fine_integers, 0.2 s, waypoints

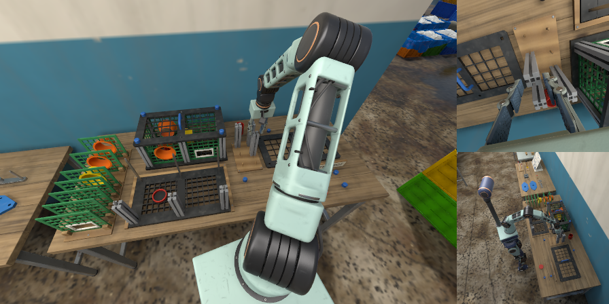R 565 -249 200, 17 -4 -99, 18 98 -1, 44. Base. Head -20 50. Camera -8 109 818, 60 -22 -77, -34 -94 0
56495,-24858,19952,2722,29593,-312,4443,0,0,0,-3488,8741

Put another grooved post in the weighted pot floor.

56510,-24834,17958,2734,29557,-330,4445,-18,10,-2,-3478,8740
